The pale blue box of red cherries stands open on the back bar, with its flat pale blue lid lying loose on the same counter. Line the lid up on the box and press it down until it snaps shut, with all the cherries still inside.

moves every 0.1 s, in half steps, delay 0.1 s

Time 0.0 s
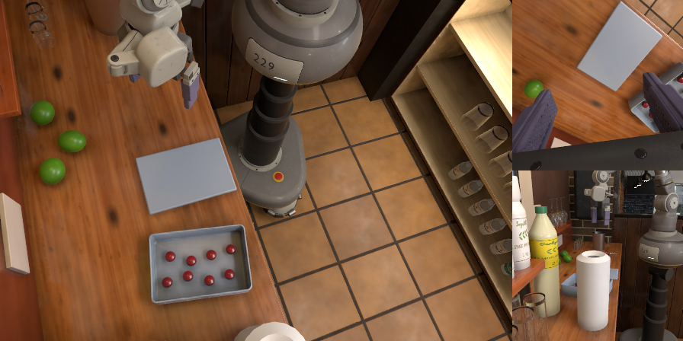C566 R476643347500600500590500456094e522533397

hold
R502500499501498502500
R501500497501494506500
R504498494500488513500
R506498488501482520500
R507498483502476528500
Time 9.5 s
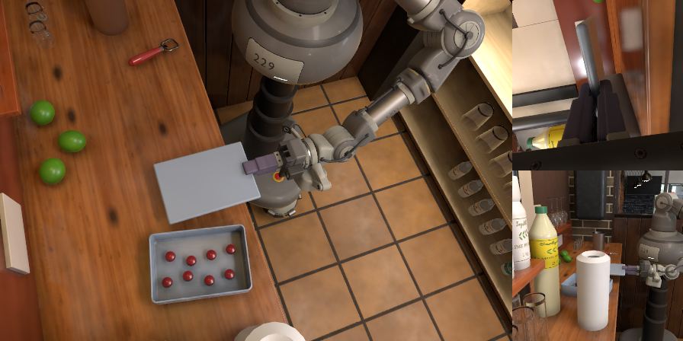C566 R516693331405501468501600501008e625648397

R509478371500518500500
R511490361500520500500
R510498360499518498500
R510502364499516498500
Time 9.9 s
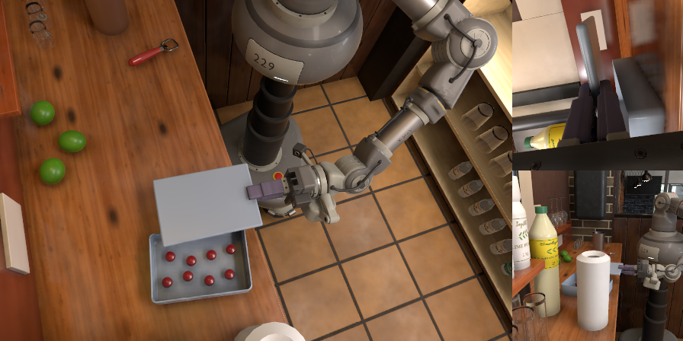C566 R517688313402501478501600501008e619639380

R510506378499512498500
R509508394
R506510421
R504508445
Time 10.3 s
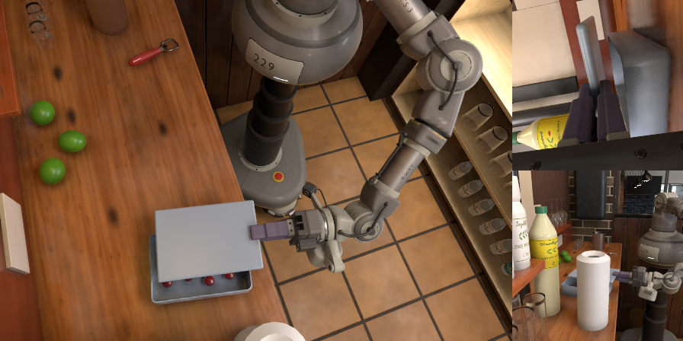C566 R519688293401502487502600500008e606638364

R503506470
R502504486
hold
hold
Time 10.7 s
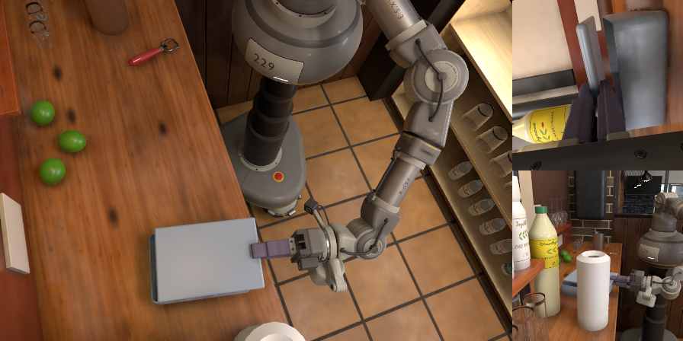C566 R519689286401502487502600500008e600640360

hold
R500504500
R500506500
R500512500
R501516502
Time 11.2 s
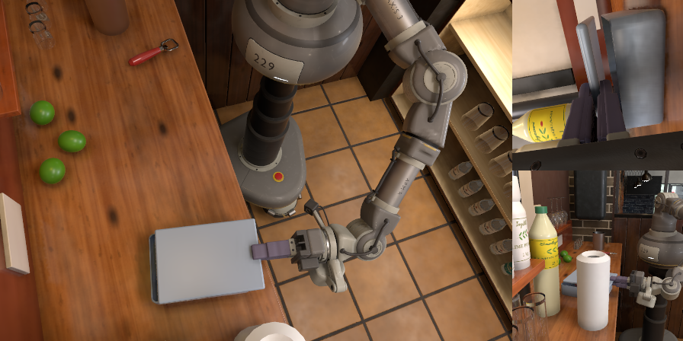C566 R519690286401502486502600500008e600640360

R501518502
R501514502500500500522
hold
R498504501
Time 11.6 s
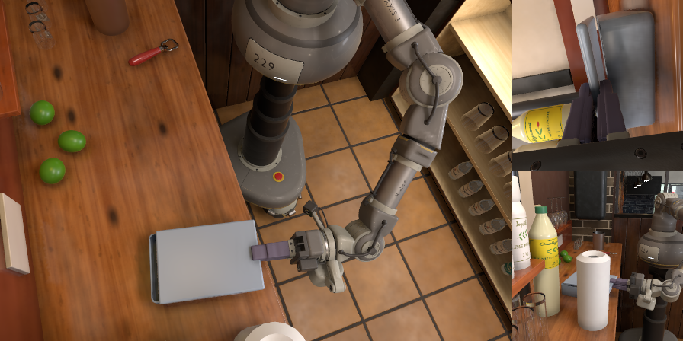C566 R520693286401502486502600500008e599642359

hold
hold
hold
hold
